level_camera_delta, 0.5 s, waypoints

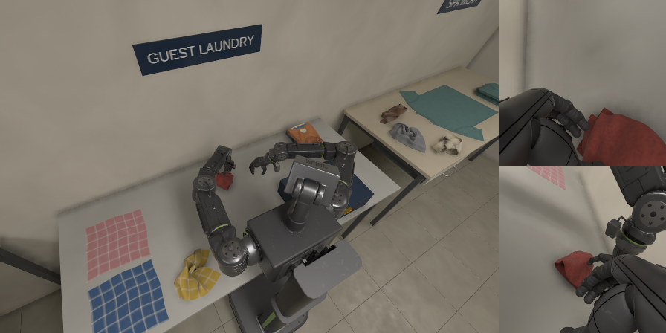R 90 954 747, 0 100 0, -99 0 16, 37, tips 13 15 105, 18 64 105, 3 64 105, -11 65 102, -23 66 92. L -85 1055 824, -28 93 -24, -46 -35 -82, 37, tips 13 -14 104, 17 -64 105, 3 -64 105, -11 -64 102, -23 -65 92. Base. Camera 1116, 4 77 64, 100 -5 0

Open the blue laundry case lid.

R500500500500500500499t500499500i500500500m500499500r500500500l500500500 L500484500505499496499t500500500i500500500m500500501r500501500l500500500 B500500499
